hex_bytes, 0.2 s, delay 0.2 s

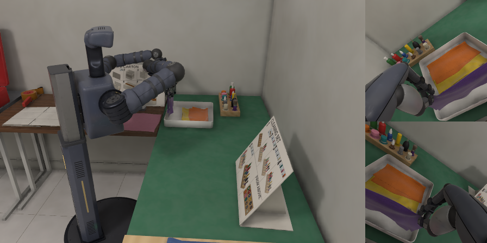R -79 653 1647, 3 99 10, 100 -3 -8, 0, tips 16 33 124, 24 47 125, 6 47 125, -10 43 56, -22 42 51. L -64 653 1845, 2 99 -10, -100 3 8, 0, tips 15 -34 123, 23 -46 124, 6 -46 121, -11 -43 56, -22 -42 51. Base. Camera 842, 0 45 89, 100 1 0

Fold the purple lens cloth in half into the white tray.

7E08108B5800800800FFF8008008008008008008008008008008008008008008007EF7FC8B1800800800FFF800800800800800800800800800800800800800800800800800800
